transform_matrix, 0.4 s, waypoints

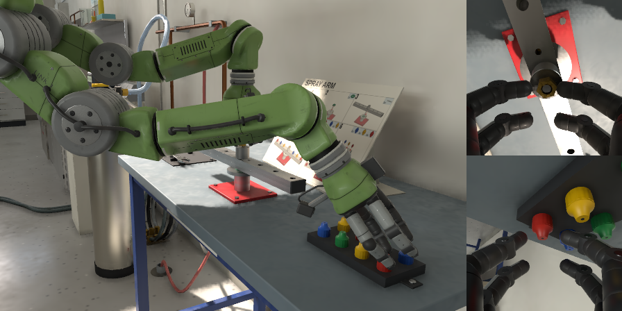R 577 -547 54, 45 -45 -77, 71 71 0, 35, tips 18 -25 146, 18 25 146, -18 26 147, -18 -26 147. L 588 -62 116, 0 0 -100, -95 31 0, 23, tips 18 19 131, 18 -20 131, -18 -19 131, -18 19 130. Base. Camera 86 -923 328, 47 85 -23, 88 -48 1
right matrix: -0.544 0.706 0.454 0.577 0.541 0.709 -0.453 -0.547 -0.641 -0.001 -0.768 0.054; gripper: 0.035; thumb: 0.018 -0.025 0.146; index: 0.018 0.025 0.146; middle: -0.018 0.026 0.147; ring: -0.018 -0.026 0.147
left matrix: -0.309 -0.951 -0.001 0.588 -0.951 0.309 -0.004 -0.062 0.004 0.000 -1.000 0.116; gripper: 0.023; thumb: 0.018 0.019 0.131; index: 0.018 -0.020 0.131; middle: -0.018 -0.019 0.131; ring: -0.018 0.019 0.130
base: 0.000 0.000 0.000

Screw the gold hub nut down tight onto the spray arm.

right matrix: -0.545 0.706 0.453 0.577 0.541 0.709 -0.453 -0.547 -0.641 -0.001 -0.768 0.054; index: 0.018 0.025 0.147
left matrix: 0.329 -0.944 -0.004 0.576 -0.944 -0.329 0.004 -0.062 -0.005 0.002 -1.000 0.116; thumb: 0.018 0.020 0.131; middle: -0.018 -0.018 0.131; ring: -0.018 0.018 0.130
